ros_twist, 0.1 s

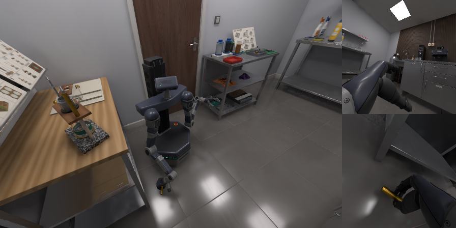R 326 -377 44, -1 1 -100, -65 -76 0, 12, tips 15 31 125, 24 58 125, 5 58 125, -10 41 57, -22 41 52. L 239 477 551, 92 -28 -26, -38 -63 -67, 96, tips 15 12 123, 21 -106 124, 4 -106 125, -13 -107 122, -28 -104 102. Base. Camera 846 -611 1385, -61 48 -62, 65 76 -5

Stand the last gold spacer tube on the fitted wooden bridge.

right_twist: {linear: {x: 0.000, y: 0.000, z: 0.000}, angular: {x: 0.00, y: 0.00, z: 0.00}}
right_gripper: {position: 0.000}
right_thumb: {thumb_x: 0.000, thumb_y: 0.000, thumb_z: 0.000}
right_index: {index_x: 0.000, index_y: 0.000, index_z: 0.000}
right_middle: {middle_x: 0.000, middle_y: 0.000, middle_z: 0.000}
right_ring: {ring_x: 0.000, ring_y: 0.000, ring_z: 0.000}
right_little: {little_x: 0.000, little_y: 0.000, little_z: 0.000}
left_twist: {linear: {x: 0.000, y: 0.000, z: 0.000}, angular: {x: 0.00, y: 0.00, z: 0.00}}
left_gripper: {position: 0.096}
left_thumb: {thumb_x: 0.000, thumb_y: 0.000, thumb_z: 0.000}
left_index: {index_x: 0.000, index_y: 0.000, index_z: 0.000}
left_middle: {middle_x: 0.000, middle_y: 0.000, middle_z: 0.000}
left_ring: {ring_x: 0.000, ring_y: 0.000, ring_z: 0.000}
left_little: {little_x: 0.000, little_y: 0.000, little_z: 0.000}
cmd_vel: {linear: {x: 0.000, y: 0.000}, angular: {z: 0.00}}
